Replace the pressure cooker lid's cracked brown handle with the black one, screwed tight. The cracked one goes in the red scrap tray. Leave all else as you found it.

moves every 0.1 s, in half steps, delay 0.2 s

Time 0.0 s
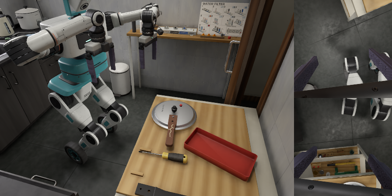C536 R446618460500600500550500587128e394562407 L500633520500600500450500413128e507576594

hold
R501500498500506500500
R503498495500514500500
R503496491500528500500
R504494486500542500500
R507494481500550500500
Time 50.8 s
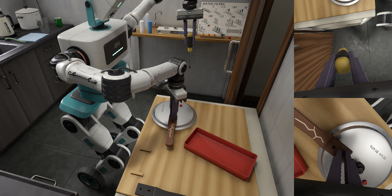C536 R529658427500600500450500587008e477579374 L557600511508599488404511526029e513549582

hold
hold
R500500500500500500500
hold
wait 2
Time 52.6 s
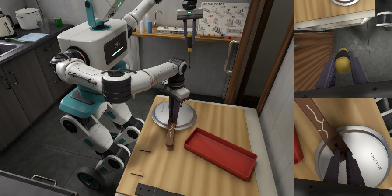C536 R529658427500600500442500581015e477579374 L557600511508599488404511526029e513549582

R498496501500590500500
R498496501500608500500
R500498500500610500500
R500500500500610500500e501486504
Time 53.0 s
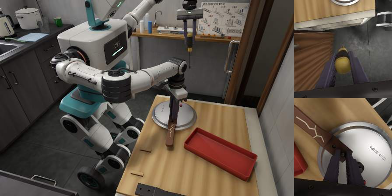C536 R528657427500600500484500599015e477579374 L557600511508599488404511526029e513549582

R500502500500610500500
R500500500500610500500
R500500500500610500500
R500500500500610500500
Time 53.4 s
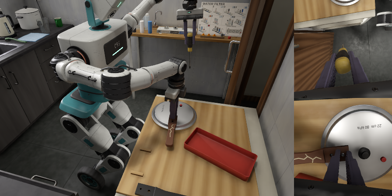C536 R528658427500600500562500579015e477577374 L557600511508599488404511526029e513549582

R500500500500610500500
R500500500499610498500
R500500500499610498500e499486502
R500500500500610500500
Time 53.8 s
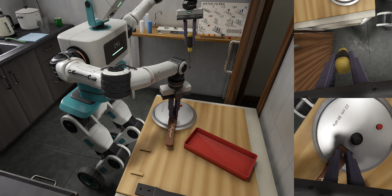C536 R529658427500600500600500508015e477576374 L557600511508599488404511526029e513549582

R501500502500610500500
R500500500500610500500
R500500500500610500500e499486502
R500500500500610500500
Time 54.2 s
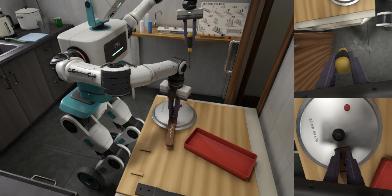C536 R529658427500600500573500432015e477573375 L557600511508599488404511526029e513549582

R500500500500610500500
R499500498500610500500
R500500500499610498500
R500500500499610498500e500482506
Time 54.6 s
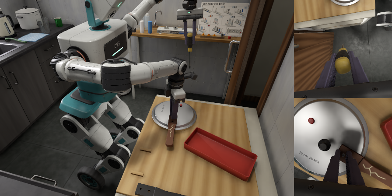C536 R529658427500600500500500400015e477571376 L557600511508599488404511526029e513549582

R500500500500610500500
R500500500500610500500
R498502501500610500500
R498500501500610500500
